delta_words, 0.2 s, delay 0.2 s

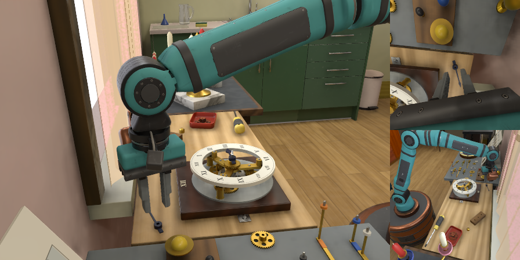R -83 358 502, 0 100 0, -90 0 -43, 27. Camera 417, -1 39 92, 100 3 0

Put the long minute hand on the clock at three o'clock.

R down 8 tipaway 0
